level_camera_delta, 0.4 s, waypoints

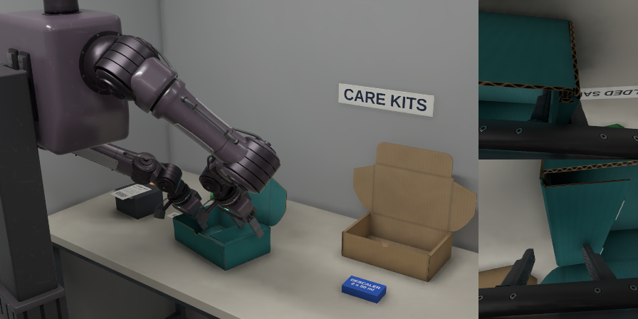R 7 737 1528, 40 86 32, -62 0 78, 69. L -141 810 1713, 38 87 32, -62 -2 78, 20. Base. Camera 832, -1 33 94, 100 3 0

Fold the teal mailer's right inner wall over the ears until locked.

R502539499500500500501 L498512502502500499500 B500500500
